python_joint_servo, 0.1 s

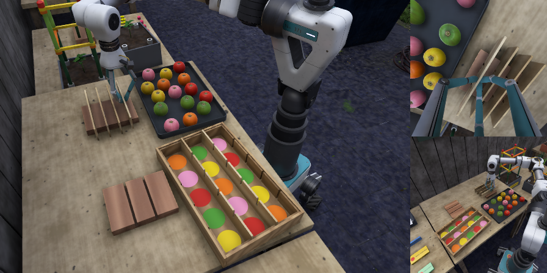R joints 113 74 -104 96 -86 90 -137, 518 -405 64, 0 0 -100, 93 -37 0, 0, tips 0 -8 199, 4 4 198, -3 4 199. Torso joints 239. Base. Camera 908 401 736, -50 -50 -71, -71 70 1
arm.servo_j([1.977, 1.292, -1.807, 1.681, -1.505, 1.575, -2.383])
arm.gripper.move(0.000)
arm.move_thumb(0.000, -0.008, 0.199)
arm.move_index(0.004, 0.004, 0.198)
arm.move_middle(-0.003, 0.004, 0.199)
torso.move(0.239)
base.move(0.000, 0.000, 0.000)

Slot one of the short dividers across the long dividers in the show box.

arm.servo_j([2.017, 1.283, -1.774, 1.672, -1.485, 1.645, -2.380])
arm.gripper.move(0.027)
arm.move_thumb(0.000, 0.013, 0.190)
arm.move_index(-0.019, -0.011, 0.186)
arm.move_middle(0.021, -0.013, 0.185)
